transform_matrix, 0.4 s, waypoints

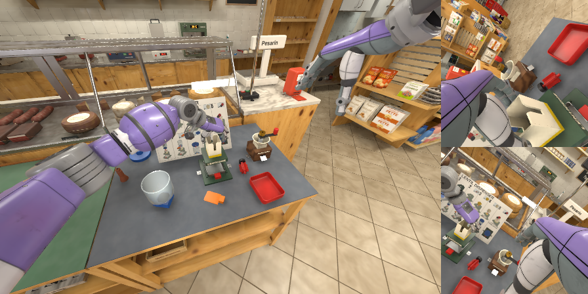R 457 -221 464, 8 4 -100, 94 32 9, 96, tips 15 -12 123, 21 106 124, 4 106 125, -13 107 122. L 634 29 200, 34 10 -94, -28 96 0, 67, tips 15 -5 124, 24 -87 126, 7 -88 126, -10 -40 65. Base. Head 0 41. Camera 135 0 595, 75 0 -66, 0 -100 0
right matrix: -0.325 0.942 0.084 0.457 0.946 0.323 0.036 -0.221 0.007 0.091 -0.996 0.464; gripper: 0.096; thumb: 0.015 -0.012 0.123; index: 0.021 0.106 0.124; middle: 0.004 0.106 0.125; ring: -0.013 0.107 0.122
left matrix: -0.898 -0.283 0.338 0.634 -0.266 0.959 0.098 0.029 -0.352 -0.002 -0.936 0.200; gripper: 0.067; thumb: 0.015 -0.005 0.124; index: 0.024 -0.087 0.126; middle: 0.007 -0.088 0.126; ring: -0.010 -0.040 0.065
base: 0.000 0.000 0.000
head: -0.002 0.721

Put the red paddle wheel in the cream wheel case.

right matrix: -0.325 0.942 0.084 0.457 0.946 0.323 0.036 -0.221 0.007 0.091 -0.996 0.463
left matrix: -0.898 -0.284 0.337 0.633 -0.266 0.959 0.099 0.029 -0.351 -0.001 -0.936 0.255; thumb: 0.015 -0.005 0.125; middle: 0.007 -0.089 0.126; ring: -0.010 -0.040 0.066
